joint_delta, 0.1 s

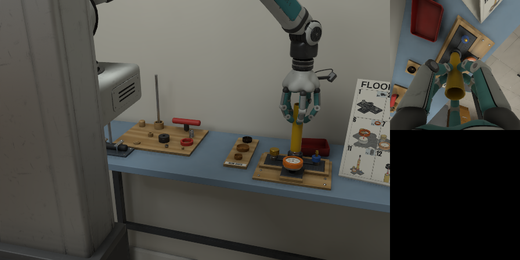R joints 41 62 68 0 50 165, 567 -432 927, 0 0 -100, -90 43 0, 25, tips 0 -21 146, 20 -7 146, 12 17 146, -12 16 146, -20 -6 146. Torso joints 810. Base. Camera -592 -443 1356, 89 26 -38, 27 -96 -2

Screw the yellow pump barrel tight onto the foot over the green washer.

R501501498500501484485t500511494i486506492m493487493r508489493l514502493
